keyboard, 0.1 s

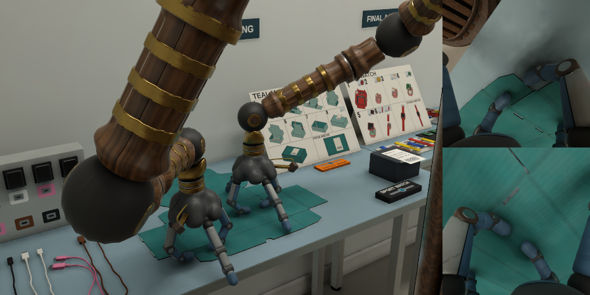R 76 590 1093, 1 100 -2, -86 0 -50, 33, tips 0 -26 159, 146 0 157, 0 27 159, -147 0 156. L -70 585 878, 6 100 4, -86 7 -51, 40, tips 0 30 163, 146 0 158, 0 -29 163, -146 0 157. Base. Camera 590, -1 34 94, 100 4 0

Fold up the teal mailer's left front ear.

R> z33 thumb 0 -2 1 L> d2 f1 w1
